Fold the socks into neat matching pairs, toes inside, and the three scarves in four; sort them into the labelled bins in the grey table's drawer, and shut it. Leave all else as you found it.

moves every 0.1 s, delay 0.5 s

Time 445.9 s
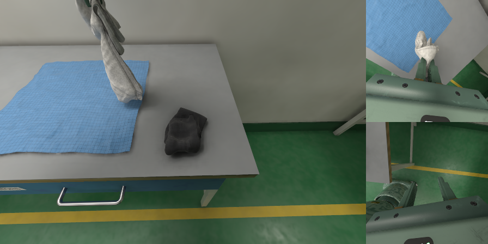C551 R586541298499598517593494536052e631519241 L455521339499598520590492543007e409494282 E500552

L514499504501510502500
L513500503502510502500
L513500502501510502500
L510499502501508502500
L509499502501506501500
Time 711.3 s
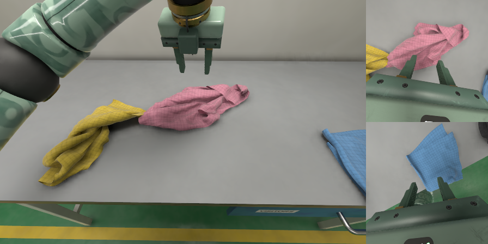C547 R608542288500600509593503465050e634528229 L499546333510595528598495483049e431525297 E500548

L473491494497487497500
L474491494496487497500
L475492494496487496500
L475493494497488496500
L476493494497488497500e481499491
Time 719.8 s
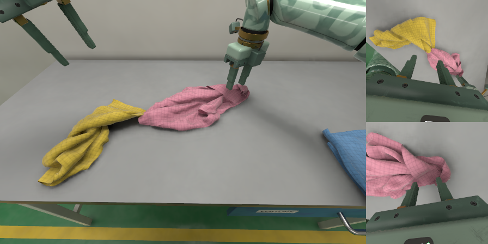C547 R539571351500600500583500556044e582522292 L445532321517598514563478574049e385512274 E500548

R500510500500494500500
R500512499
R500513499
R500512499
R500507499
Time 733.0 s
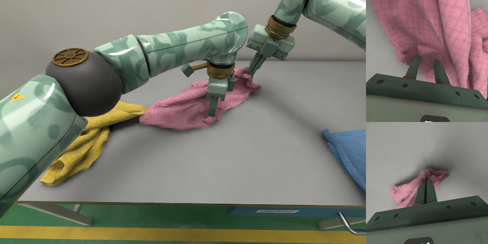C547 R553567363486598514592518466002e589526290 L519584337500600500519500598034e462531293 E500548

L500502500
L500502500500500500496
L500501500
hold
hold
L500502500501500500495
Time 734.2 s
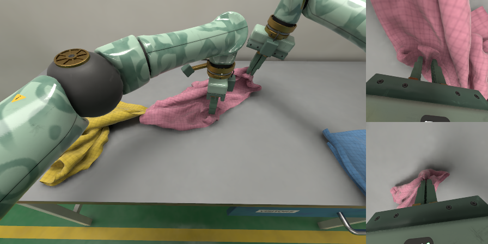C547 R553567364486598514592518465002e589526290 L520584337500600500519500598021e462531293 E500548

hold
L500501500501500500495
hold
L500502500
hold
hold
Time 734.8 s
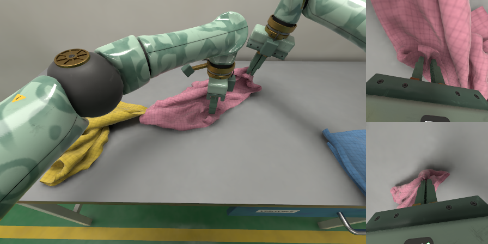C547 R553567364486598514592518465002e589526290 L520584337500600500519500598017e462531293 E500548

hold
L500502500500500500494
L500502500500500500494
hold
hold
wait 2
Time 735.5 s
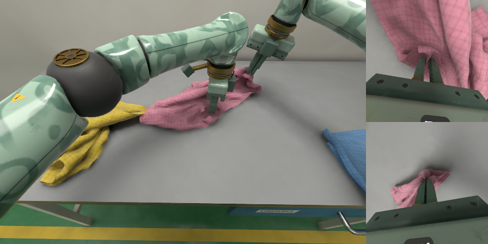C547 R553567364486598514592518465002e589526290 L520584337500600500519500598008e462531293 E500548

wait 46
R500498499500502501500 L499496499
R499496499500505501500 L498491498
R498495498499506501500 L497486498500501500495
R498494498499507501500 L497484497500502499500
R498494499499508501500 L497485496500502499500
R498494499499509501500 L496486496500502500500
R498494498498510501500 L495487495500503500500
R498494498498510502500 L495488494500503500500
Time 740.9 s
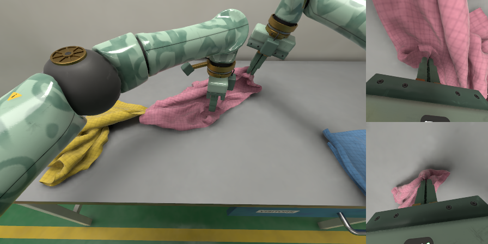C547 R553566363486598514590519461002e590526290 L519581337500600500519500598002e461529293 E500548

R497494499498511502500 L494489494501504500500
R497494498498512501500 L494489494501504500500
R495494498498512501500 L493490493500504500500
R495494498498512502500 L493490492500505501500
R495494498498513502500 L492490491500505501500
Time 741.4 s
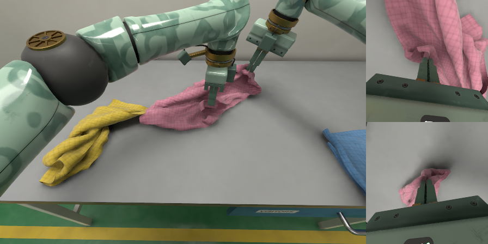C547 R552563363486598514582519446002e589524290 L517574335501600500524499597002e456525294 E500548

R495494498498513502500 L491491491501505500500
R495494498498514502500 L491491490501505500500
R495494498498514502500 L491491490500505500500
R495494498498514502500 L490491490500505500500
R495494498498514502500 L489492490500505500500
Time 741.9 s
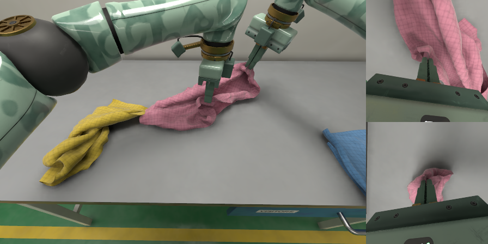C547 R550560362486598514566520428002e588523290 L513568331500600502532499595002e450521295 E500548

R494494498497514502500 L489492490500505500500
R494494498497514502500 L490491490501506500500
R495494498498514502500 L490490490501506501500
R496494498498514502500 L489490491501505501500
R495494498498514502500 L489491491500504500500
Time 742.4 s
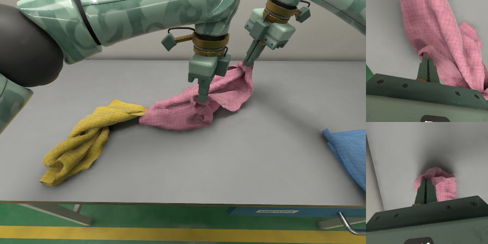C547 R547557361486598515544519412002e586522291 L508564326500600503541497591002e441518295 E500548

R494494498499514502500 L489491490500504500500
R495494498499514502500 L489491491501505501500
R496494498498513503500 L489491491501505501500
R495494498498513503500 L488492491501504500500
R495495498499513502500e498503501 L488492491501504500500
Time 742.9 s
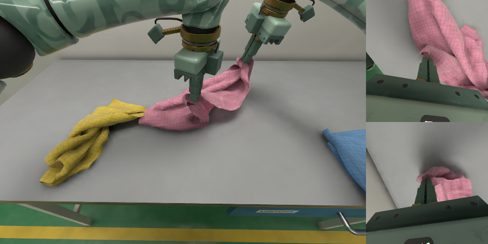C547 R544554361487598514517517403002e584521291 L502559321500600505550496587002e434515295 E500548

R495495498499512502500 L489491492501504500500
R496495498498512502500 L489492492501504501500
R496496498498512501500 L489493492500504501500
R496495498499511501500 L489493493500504500500
R497495498499510502500 L490493493501504500500
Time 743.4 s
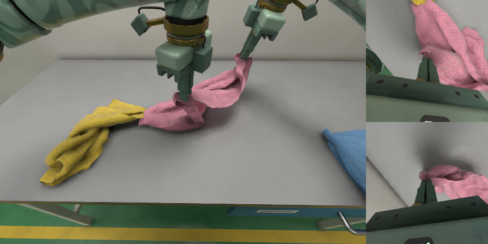C547 R541551360486598516491515402002e583521291 L496555316501600506557495582002e427512293 E500548

R497496498499510502500 L490494493501503501500
R497496498499509502500 L491494493500503501500
R497496498499508501500 L492495494500503500500
R497496498499507501500 L493495495501503500500
R497497498499506501500 L493496495
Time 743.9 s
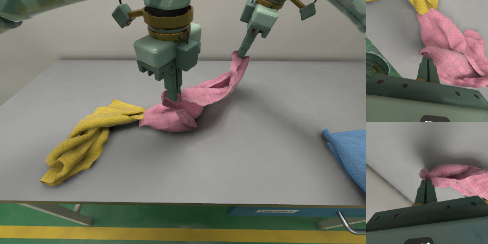C547 R539549360487598517468512406002e582521292 L490551313501600508563494577002e420510292 E500548

R498498499500504501500 L496497496500501500500
hold
hold
hold
hold
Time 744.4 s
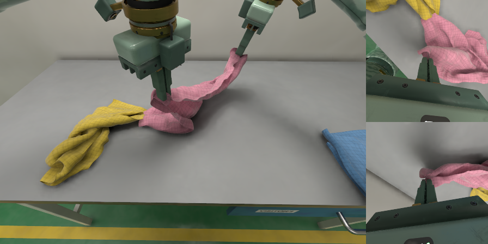C547 R537548359487598517453509412002e581521292 L485548310501600509567493574002e416508290 E500548

hold
hold
hold
hold
hold
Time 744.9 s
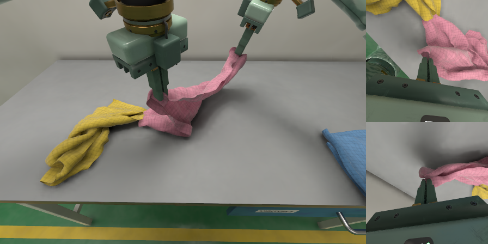C547 R537548359486597518451509413002e581521292 L485548309501600509568493573002e415508290 E500548

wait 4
R500495498 L500496499
R500487498e497489497 L500489498e501489495
R500480498e494481494 L500481497501500500500e501481492
R500475497501500499500e492478493 L500476497e502479491
R500478498e492481493 L500479498e502482493
R500484500e492482493 L500483500e502485494
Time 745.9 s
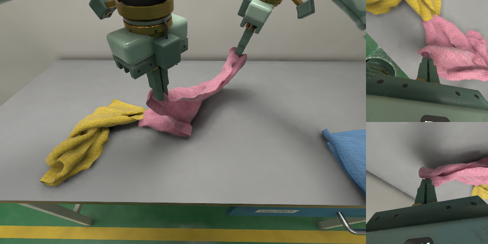C547 R537547359486597518451509413002e581521292 L485548309501600509568493573002e415508290 E500548

R500482500e491480492 L500481500e502483494
R500480499501500500500e491479493 L500481498e502483493
R500480499e490478493 L500480498501500500500e502482493
R500481500e488477493 L500480500e503481493
R500480500e486476493 L500480500e503480492
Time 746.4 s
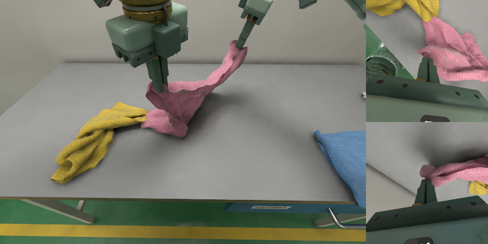C547 R537544363487597518451510413002e577517293 L485545313501600509568493573002e416505290 E500548

R500479500e484476493 L500480500e503480493
R500480500e482475493 L500479500500500500500e503481493
R500483500500500500500e479476493 L500481501e503482494
R500487501e478479494 L500486501500500500500e503485495
R500494501500501500500e483487497 L500494500
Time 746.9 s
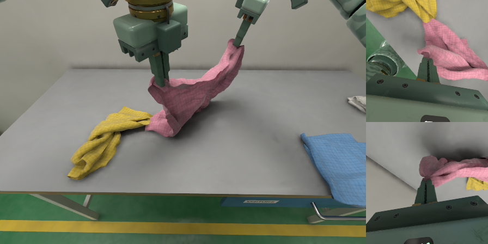C547 R537546369487597519452510413002e570516296 L485546320501600510568492573002e418507292 E500548

R500500501e491496500 Le500498500
R500501501500500500500e498500502 L500500501499500500500
hold
hold
hold
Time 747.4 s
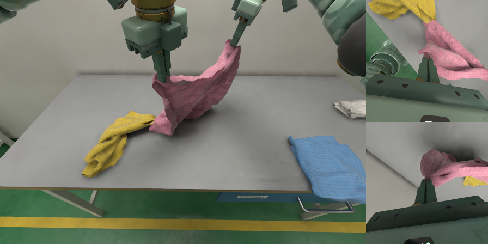C547 R537549377487597518452510413002e560518299 L485550327500600509568493573002e419511296 E500548

B500498502
B500491509
B501481520
B501469532
B502459542
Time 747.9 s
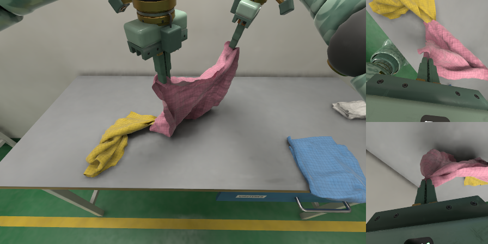C547 R537549377487597518451510413002e560518299 L485550327500600508568493573002e419511296 E500548

B503451551
B504445557
B504442561
B504441562
B504442560
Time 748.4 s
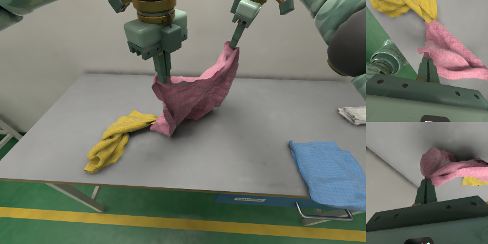C547 R537549377487598518451510413002e561518301 L485550327501600508568493573002e421511294 E500548

B503445557
B503451551
B502459543
B502468533
B501479522
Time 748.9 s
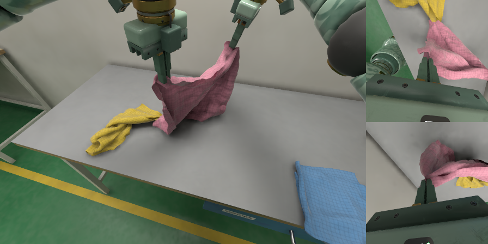C547 R537549377487598518451510413002e560518301 L485550327501600509568493573002e420511294 E500548

B500491510
hold
R498498499500500500500
R500499499
hold
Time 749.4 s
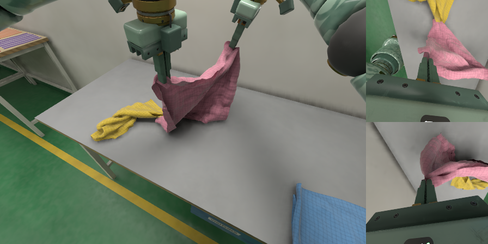C547 R537549377487597518451509413002e559518300 L485550327500600509568493573002e419511295 E500548

hold
hold
hold
hold
hold
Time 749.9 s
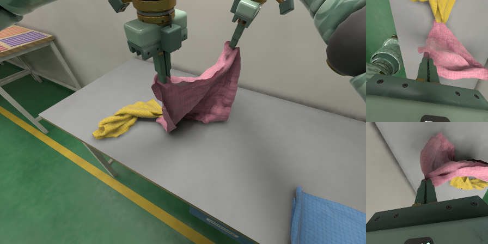C547 R537549377487598518451509413002e560518299 L485550327500600509568493573002e419511296 E500548

hold
hold
hold
hold
R499498499 L499499499
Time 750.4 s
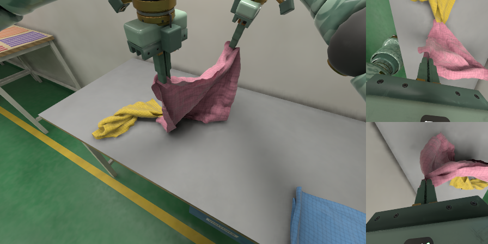C547 R537549377487598518451509413002e560518299 L485550327500600509568493573002e419511296 E500548

R496495500501501501500 L496495499501500502500
R492491501503501503500 L492491498502499504500
R488488502504501504500 L489488497503499506500
R487486502504502504500 L487487497503499507500
R485484503504502505500 L484485498503498508500
R483483503505502505500 L483483498503498508500
R483482503505503505500 L483482497504498509500
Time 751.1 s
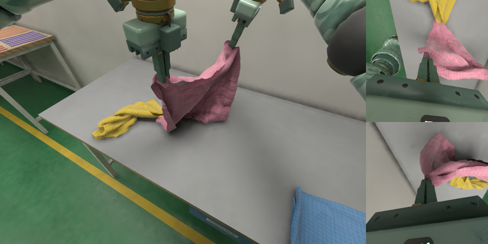C547 R536548377486597519450510414002e560517299 L484549327498600510568494573002e419509295 E500548

R483481503505503506500 L483482497504498510500
R481481504506502507500 L482481497504498510500
R481481504506502506500 L481481497504498509500
R482481504506503506500 L481481497504499509500
R481481503506503506500 L482481497504499510500e502478483
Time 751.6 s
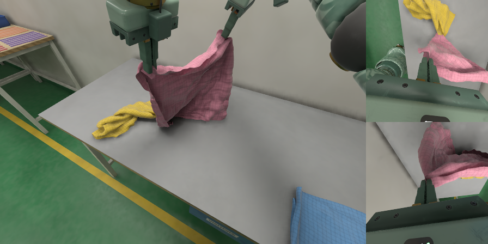C547 R528540379479594528446512416002e559515299 L475541326485598515566499575002e418499290 E500548

R483482503505503506500 L483482497504498510500e503478482
R484483503505502505500 L484482497504498509500
R485484503505502505500 L485484498503498508500
R486485503504502505500 L486486498503498507500
R488487503504502504500 L488487497503499506500
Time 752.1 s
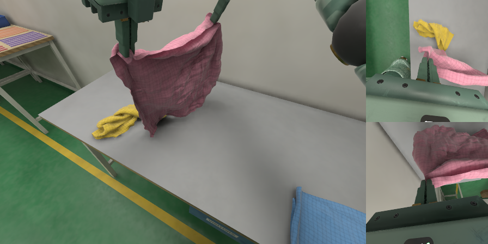C547 R517530381470587539441515421002e557513298 L465531325467592522563504577002e419488282 E500548

R491489502503502503500 L490489497502499505500e501490489
R495494501 L494493498e502493492
R499498500
R501499500501500500500
R502499500
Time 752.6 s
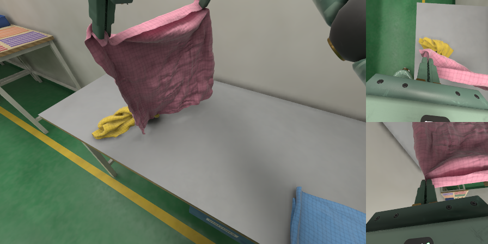C547 R509522383463580547436515424002e553511297 L457522324453584526560509580002e419481275 E500548

hold
hold
hold
hold
hold
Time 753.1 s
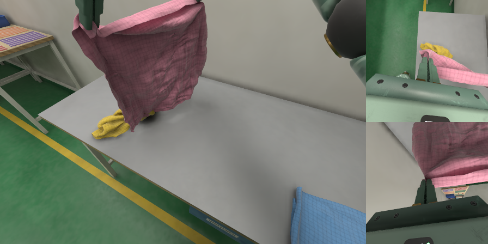C547 R506520383462578549435515425002e553511297 L455520323450582527559509580002e420479273 E500548

hold
hold
hold
hold
hold
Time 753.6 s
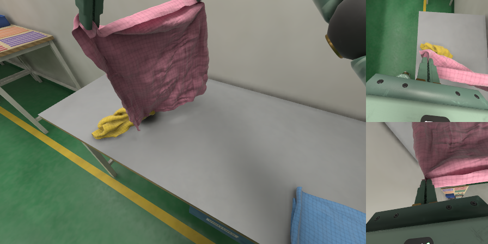C547 R506520383462578549435515425002e553511297 L455520323450582527559509580002e420479273 E500548

hold
hold
hold
hold
hold
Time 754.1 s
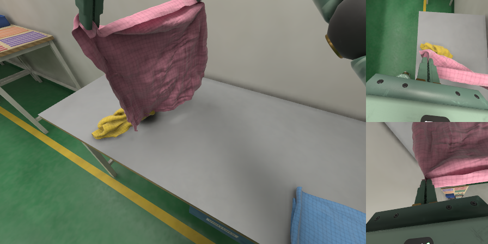C547 R506520383462578549435515425002e553511297 L455520323450582527559509580002e420479273 E500548

hold
hold
hold
hold
hold
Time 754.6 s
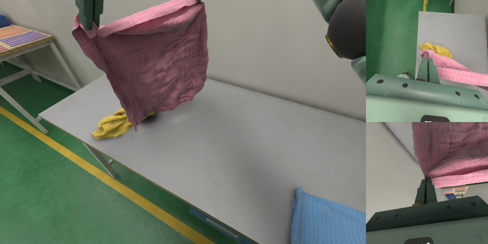C547 R506520383462578549435515425002e553511297 L455520323450582527559509580002e420479273 E500548

hold
hold
R504503499 L504503497
R507506497500500499500 L509507495
R509508496499500498500 L512509493
